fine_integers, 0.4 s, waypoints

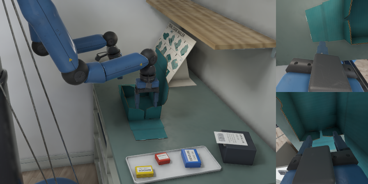R 517 -82 81, 2 0 -100, 100 -4 2, 73. L 461 233 81, 26 9 -96, -40 -90 -20, 0. Base. Camera 159 -1195 735, 24 86 -45, 97 -25 5
51702,-8184,8078,22582,21646,184,7296,46060,23278,8139,-28985,6475,-3580,0,0,0,0

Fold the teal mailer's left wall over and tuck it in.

51557,-8210,6923,22664,21775,0,7361,51070,28386,5304,-30647,3054,-1406,21,5,3,0
